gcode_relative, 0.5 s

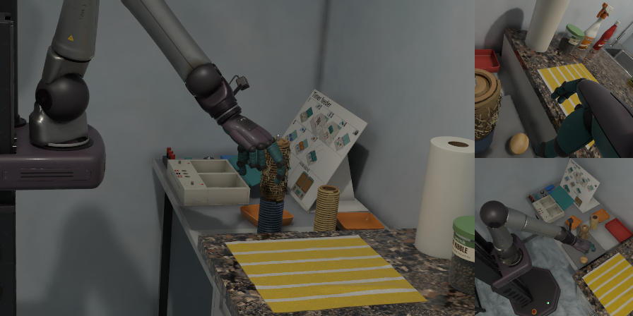R 472 -188 259, 20 6 -98, 64 -77 9, 78, tips 15 0 124, 23 93 126, 7 93 126, -10 40 66, -22 39 59. Base. Camera -32 -1716 788, 27 92 -30, 96 -26 8

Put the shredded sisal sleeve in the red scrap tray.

G91 G1 X8.1 Y20.0 Z58.7 A6.1 B-8.2 C-18.7 S78.0
